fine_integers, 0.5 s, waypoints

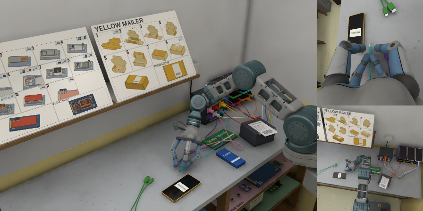R 370 -494 33, 59 29 -75, -53 -56 -63, 18, tips 0 -28 157, 28 0 157, 0 9 155, -10 0 157. Base. Camera 1111 220 854, -57 -67 -47, -76 65 -1
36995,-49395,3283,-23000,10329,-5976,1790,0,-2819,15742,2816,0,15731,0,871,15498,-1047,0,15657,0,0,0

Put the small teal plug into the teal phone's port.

29257,-48955,18620,-22653,16108,-10667,284,0,-2825,15739,2905,0,15733,0,-234,14872,-40,0,15129,5,-1,0
